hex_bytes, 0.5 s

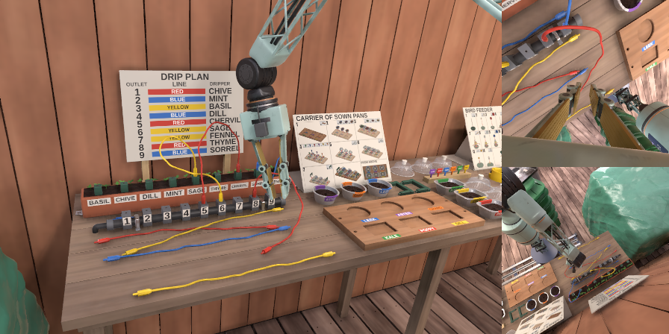R 107 461 946, 25 95 -19, 92 -29 -27, 24. Base. Camera 602, 2 38 92, 100 -6 0

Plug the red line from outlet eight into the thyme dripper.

7A084293098739D85ADC8800800800
